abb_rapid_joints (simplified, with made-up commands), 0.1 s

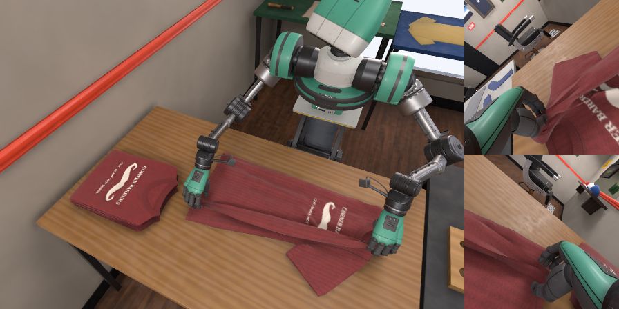R joints 43 28 -14 84 27 -74 10, 644 -294 825, 1 1 -100, 100 0 1, 40, tips 15 19 124, 21 75 125, 4 75 125, -12 75 122, -28 77 109. L joints 44 51 -28 103 43 -76 29, 579 291 870, -2 0 -100, -100 -1 2, 0, tips 17 -45 121, 20 -62 125, 5 -60 125, -13 -55 122, -28 -57 109. Torso joints 212. Base. Camera 1127 102 1746, -59 -32 -74, -45 89 -3
T_ROB_R: MoveAbsJ [42.5,27.6,-13.8,84.3,26.7,-74.0,10.2], v10, fine, tool0;
T_ROB_R: g_MoveTo 40.5;
T_ROB_R: Set_thumb [15.0,19.3,124.2];
T_ROB_R: Set_index [21.1,74.8,125.3];
T_ROB_R: Set_middle [4.0,74.7,125.2];
T_ROB_R: Set_ring [-12.5,75.3,121.9];
T_ROB_R: Set_little [-27.7,77.5,109.4];
T_ROB_L: MoveAbsJ [44.0,50.7,-28.5,103.0,43.1,-76.4,29.5], v10, fine, tool0;
T_ROB_L: g_MoveTo 0.2;
T_ROB_L: Set_thumb [17.0,-45.5,121.0];
T_ROB_L: Set_index [20.3,-61.7,125.4];
T_ROB_L: Set_middle [4.6,-59.6,124.6];
T_ROB_L: Set_ring [-12.6,-55.1,122.0];
T_ROB_L: Set_little [-28.0,-57.3,109.4];
Set_torso [211.7];
Set_base [0.0,0.0,0.0];

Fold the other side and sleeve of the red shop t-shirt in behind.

T_ROB_R: MoveAbsJ [42.4,27.5,-13.9,84.1,26.6,-73.7,10.2], v10, fine, tool0;
T_ROB_R: g_MoveTo 40.9;
T_ROB_R: Set_thumb [15.2,19.0,124.2];
T_ROB_R: Set_index [21.1,75.3,125.5];
T_ROB_R: Set_middle [4.0,74.6,125.2];
T_ROB_R: Set_ring [-12.4,74.7,121.9];
T_ROB_R: Set_little [-26.9,77.5,109.4];
T_ROB_L: g_MoveTo 0.0;
T_ROB_L: Set_thumb [19.2,-69.0,107.6];
T_ROB_L: Set_index [19.8,-41.5,117.2];
T_ROB_L: Set_middle [4.4,-51.2,121.1];
T_ROB_L: Set_ring [-12.6,-54.9,122.0];
Set_base [0.0,-0.1,0.0];
